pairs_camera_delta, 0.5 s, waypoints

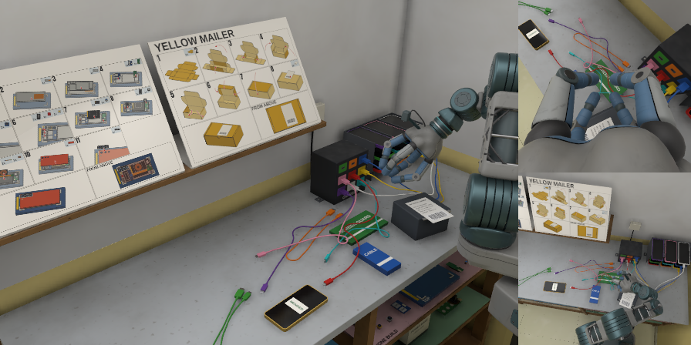R 362 -4 1402, -68 66 34, 50 8 86, 33, tips 0 -26 158, 26 0 157, 0 26 157, -26 0 158. Base. Camera 854, -1 -88 -47

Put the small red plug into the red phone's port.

position x=-111 y=+133 z=-105 rotation rx=-0.5 ry=-25.1 rz=-15.1 grip=+1 thumb thumb_x=+0 thumb_y=+0 thumb_z=+0 index index_x=+0 index_y=+0 index_z=+0 middle middle_x=+0 middle_y=+1 middle_z=+0 ring ring_x=+0 ring_y=+0 ring_z=+0 | base forward=+0 left=+0 turn_left=+0.0
